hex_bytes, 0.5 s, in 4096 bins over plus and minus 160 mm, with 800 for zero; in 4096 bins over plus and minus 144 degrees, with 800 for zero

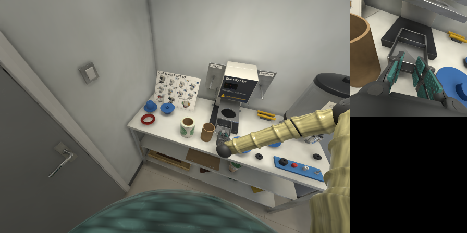R 345 769 557, 30 51 80, 94 0 -35, 31. Base. Camera 840, 0 72 70, 100 0 0

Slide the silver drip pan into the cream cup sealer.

8317FD855800800800FEF800800800
